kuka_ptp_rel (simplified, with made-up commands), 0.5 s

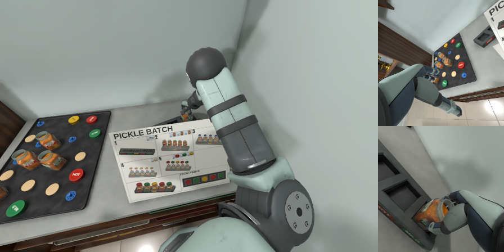R joints 123 8 -31 92 -26 6 -1, 569 -399 82, 0 0 -100, 98 -18 0, 51, tips 12 8 104, 17 71 105, 4 72 105, -10 70 102. L joints 170 54 55 137 73 -17 -11, 380 228 321, 0 0 -100, -100 0 0, 81, tips 13 10 103, 18 -89 104, 3 -89 105, -11 -90 102. Torso joints 708. Base. Head -39 49. Camera 116 -49 639, 51 -41 -75, -63 -78 0

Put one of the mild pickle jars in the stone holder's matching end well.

R: PTP_REL {A1 -0.70, A2 0.20, A3 0.27, A4 -0.35, A5 0.16, A6 0.40, A7 0.03}
R: GRIP(37.2)
R: SET_thumb({thumb_x -0.7, thumb_y -20.2, thumb_z 3.9})
R: SET_index({index_x -0.4, index_y 10.7, index_z 0.8})
R: SET_middle({middle_x 0.4, middle_y 7.2, middle_z 1.4})
R: SET_ring({ring_x -0.7, ring_y 4.1, ring_z 0.6})
